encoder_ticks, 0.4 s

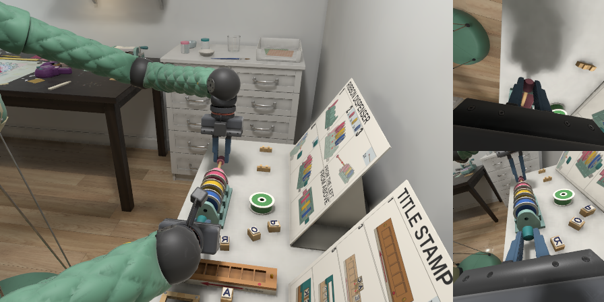R joints 21 73 -41 114 -57 37 -68, 655 -332 51, 31 82 -47, 94 -35 0, 21. L joints 62 20 -68 96 -110 95 -42, 751 -75 60, -6 -15 -99, 94 -35 0, 20. Torso joints 667. Base. Camera 587 -900 549, 19 85 -49, 98 -20 1
2289,2879,1580,3345,1403,2465,1275,21,2748,2281,1271,3136,796,3131,1565,20,667,0,0,2048

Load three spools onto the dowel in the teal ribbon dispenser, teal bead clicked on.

2290,2879,1579,3345,1403,2465,1276,9,2750,2263,1262,3134,789,3131,1579,9,667,0,0,2048
